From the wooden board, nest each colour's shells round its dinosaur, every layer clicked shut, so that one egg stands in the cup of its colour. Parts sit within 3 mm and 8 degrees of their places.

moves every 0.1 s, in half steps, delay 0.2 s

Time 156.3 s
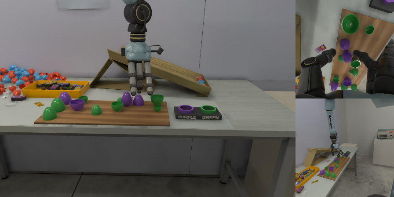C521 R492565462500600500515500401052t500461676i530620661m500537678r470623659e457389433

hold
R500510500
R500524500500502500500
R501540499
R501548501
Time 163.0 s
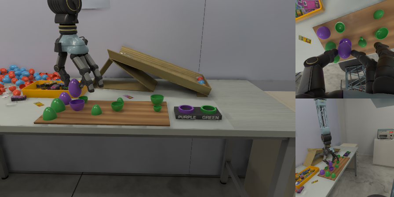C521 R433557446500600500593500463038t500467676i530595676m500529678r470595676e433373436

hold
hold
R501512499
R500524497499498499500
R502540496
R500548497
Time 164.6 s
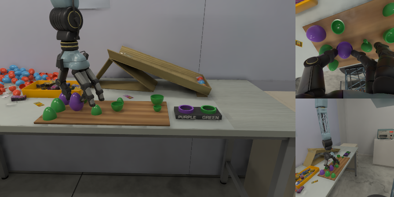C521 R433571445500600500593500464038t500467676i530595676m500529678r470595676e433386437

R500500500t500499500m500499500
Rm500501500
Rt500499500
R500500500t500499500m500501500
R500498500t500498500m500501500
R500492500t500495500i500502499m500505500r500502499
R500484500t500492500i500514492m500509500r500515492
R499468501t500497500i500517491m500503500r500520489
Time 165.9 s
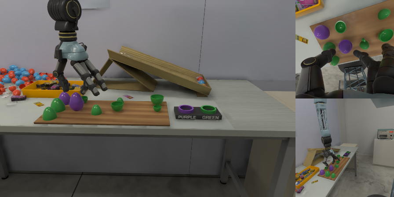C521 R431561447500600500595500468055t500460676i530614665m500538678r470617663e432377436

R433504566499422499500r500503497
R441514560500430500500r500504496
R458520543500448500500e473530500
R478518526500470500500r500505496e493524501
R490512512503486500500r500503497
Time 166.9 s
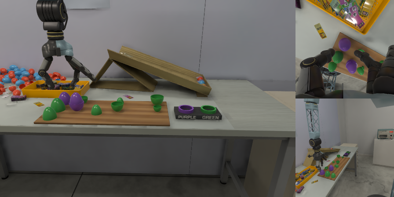C521 R414564465500600500592500540058t500458676i530625657m500540678r470626656e414382436

hold
hold
R500512500
R501524499
R501542499
R501548501
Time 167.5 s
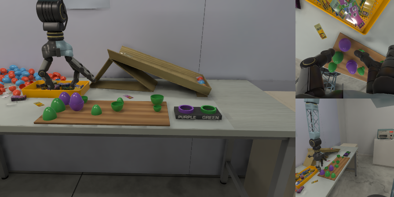C521 R414565465500600501592500540058t500458676i530625657m500540678r470623659e414383436

R501552499
R500544500500500500500t500502500m500498500r500502498
R500532497t500505500m500494500
R500518500t500509500m500491500
R500508500t500511500m500489500r500502498
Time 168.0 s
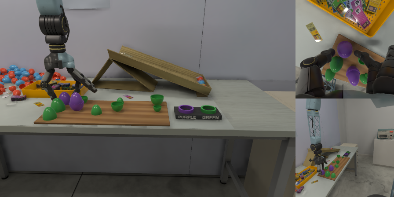C521 R414576465500600500592500540057t500458676i530625657m500539678r470623659e414394436

Rt500502499i500499501m500496499r500502498
Rt500503499i500494505m500494498r500499501
Rt500502499i500493506r500496503
Rt500505499i500492506m500493498r500495504
Ri500492506m500493499r500495504
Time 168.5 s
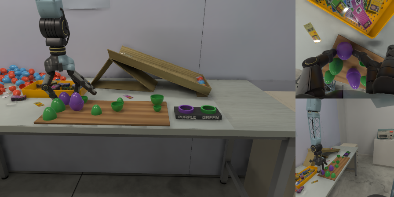C521 R414578465500600500592500540046t500463676i530622660m500533678r470621660e414397436

Ri500492506r500494505
R500496500t500508499i500492505m500489498
R501486499t500512497i500492505m500483495
R509460492t500513497i500492505m500482495r500497502
R521424478i500492505m500482495r500497502
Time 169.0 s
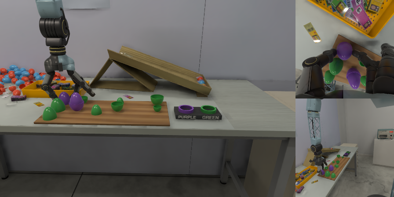C521 R414578464500600500592500540044t500464676i530609668m500532678r470613667e414397436

R543404461i500492505r500497502
R562402441i500494503r500496502
R574426430r500496502
R571456432i500498501r500496502
R555488444i500497501r500494503
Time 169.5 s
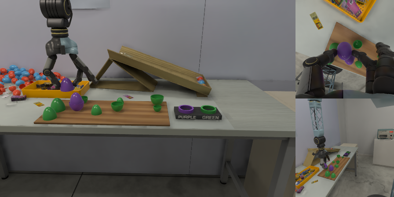C521 R423558455500600501592499540041t500466676i530599675m500531678r470608670e421378436

R534508466i500497501r500493504
R515512484
R506508495r500495503
R501502499
hold
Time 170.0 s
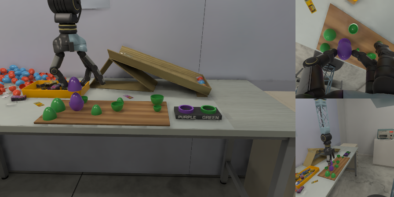C521 R433557446500600500592500540041t500466676i530595676m500530678r470600674e433372436

hold
hold
R500510500
R501522499
R500538497
R501544499
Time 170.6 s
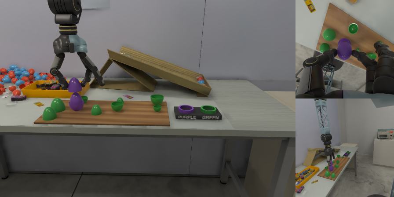C521 R433558446500600500592500540041t500466676i530595676m500530678r470597676e433373436

R501544499
R500538500
R500528500
R499520499
R500514500
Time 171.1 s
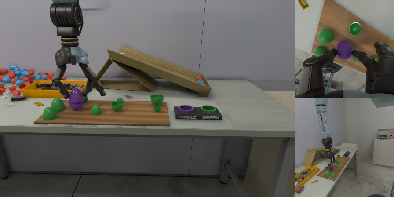C521 R433568445500600500592500540043t500466676i530595676m500532678r470597676e433383437

R500514500
R500518500
R500520500
hold
R501518499
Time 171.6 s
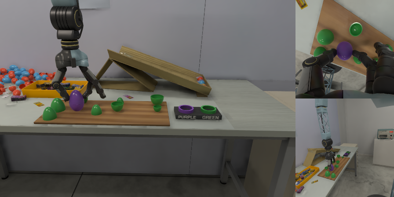C521 R433570445500600500592500540044t500465675i530595676m500532677r470597676e433385437

hold
hold
R501506499
R504492499t500510498m500484497r500500499
R520462498499502499500t500509498m500486497
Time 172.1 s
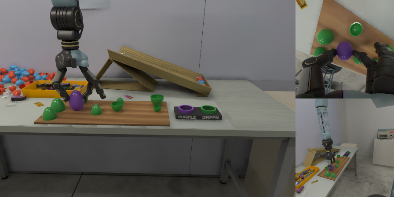C521 R433570445500600500592500540044t500465675i530595676m500532677r470597676e433386437

R540430496500504500500t500509499m500487497
R572422496500508500500t500508499m500488497r500498501
R602438493500512500500
R623466493500514500500m500489497
R632486490499516501500t500507498
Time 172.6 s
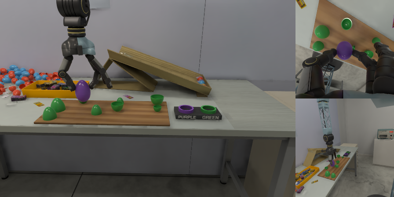C521 R443558444500600500593500536045t500464676i530595676m500533678r470596676e440375436

R635498488499516501500
R635500491500516500500m500489498
R633500492500516500500t500507499
R633500492500516500500
R636498492500516500500
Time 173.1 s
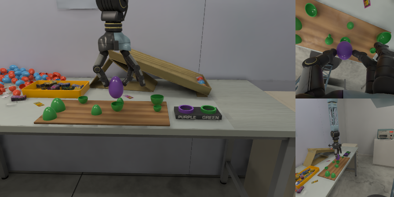C521 R475555443500600500597500523045t500464676i530595676m500533678r470595676e467371429

R635498491501516499500
R632500491501516499500
R632500491500516500500e582514450
R633500492500516500500e580522448
R629498490499514499500e575522448
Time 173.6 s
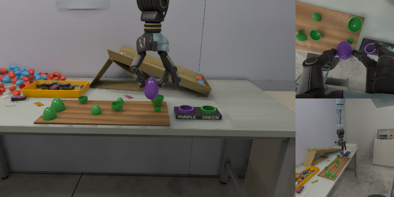C521 R509555441500600500600500510045t500464676i530595676m500533678r470595676e491373418

R612500492500512497500e557518456
R592498494501510499500e543518467
R558500496501508499500e525512480
R531498499e513508491
R508500500e503502497
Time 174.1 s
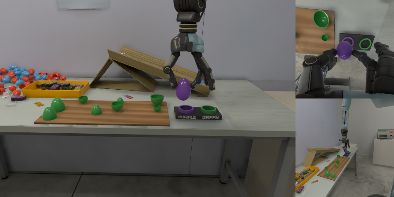C521 R537555439500600500600500499045t500464676i530595676m500533678r470595676e508378406

R503500500e500502500
Re499500501
hold
hold
hold
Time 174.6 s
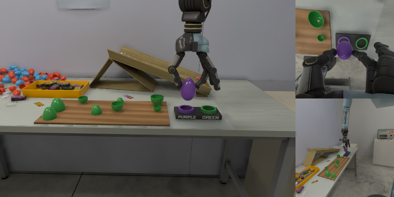C521 R539555439500600500600500498045t500464676i530595676m500533678r470595676e510379404

R497506500
R497514500
R497526500
R500532500
R500536500
R500534500500502500500
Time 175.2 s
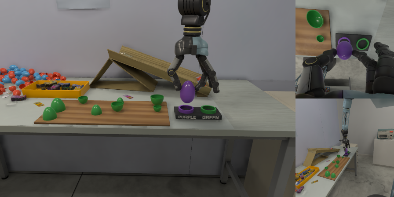C521 R539558439500600500600500498045t500464676i530595676m500533678r470595676e509382405

R500528500
R499522499
R500514500
R500508500
R500504500
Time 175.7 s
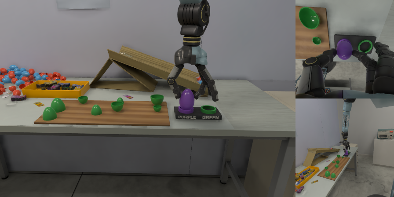C521 R539566439500600500600500497045t500464676i530595676m500533678r470595676e509390405

hold
hold
R500500500t500505499m500492498
Rt500502500m500497500
R500498500t500499500m500501500
hold
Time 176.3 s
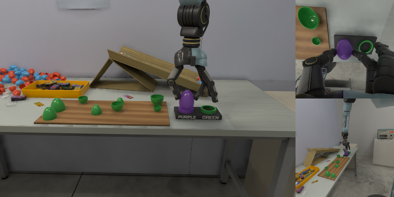C521 R539566439500600500600500497045t500464676i530595676m500533678r470595676e509391405

Rt500499500m500501500
R500498500t500499500m500501500
R500490500t500497500m500503500
R499478501t500501499i500530481m500497499r500530480
R494450500m500493499
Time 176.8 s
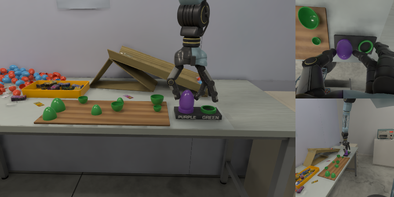C521 R539566439500600500600500497049t500462676i530595676m500534679r470595676e509390405

R484426501t500501500m500489500r500525483
R460422504500498503500m500488500
R430440507t500502500m500499500
R399468508498496504500t500507499i500499501m500495498r500497502
R379486510t500503500i500501499m500498500r500499500
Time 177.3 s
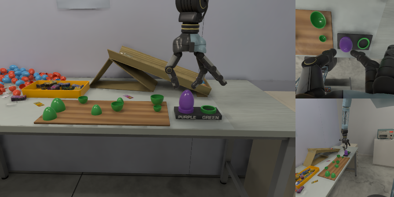C521 R536553439500600501600500497040t500462676i530624658m500526678r470625657e508377406

R366498511500496503500t500505500m500496500r500501499
R365500509500496503500t500506501i500501499m500497501
R365506509500494503500t500510500m500497500
R366512511t500501500m500499500
R365526509498496504500t500503499i500499500m500493498r500497503
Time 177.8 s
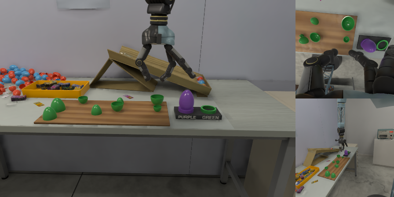C521 R507549441498600500600502500030t500468676i530624658m500522678r470625656e493368415

R365540509498496504500t500501500i500501498m500499500r500499501
R368554510500496503500t500505500
R371560510500496503500
R385556507t500505500r500501499
R406544507500496503500t500502499i500505496m500497499r500501499
